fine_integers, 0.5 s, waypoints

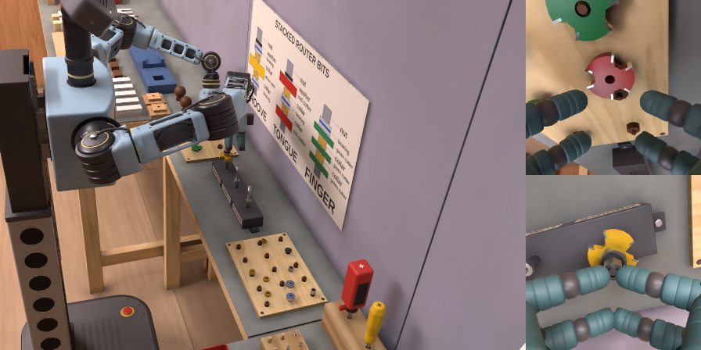R 474 70 104, 0 0 -100, 20 98 0, 3, tips 19 -10 109, 19 9 109, -19 6 108, -19 -6 107. L 472 315 41, -5 -38 -92, 97 -24 4, 35, tips 19 26 110, 19 -25 110, -19 -25 109, -19 25 109. Base. Camera 6 -1347 1044, 31 76 -57, 94 -32 9
47420,6979,10359,-3176,-31248,-32,298,1859,-973,10909,1857,945,10939,-1857,576,10752,-1857,-577,10750,47223,31499,4134,22451,17383,-4053,3456,1857,2553,10982,1857,-2523,10974,-1857,-2474,10937,-1857,2474,10936,0,0,0

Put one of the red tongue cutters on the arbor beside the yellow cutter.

45868,5402,10290,-20399,-23900,-14,0,1859,-466,10562,1857,77,10338,-1857,62,10373,-1857,-62,10371,47215,31496,4148,22451,17385,-4051,3457,1857,2541,10976,1857,-2516,10963,-1857,-2500,10948,-1857,2500,10948,2,0,0
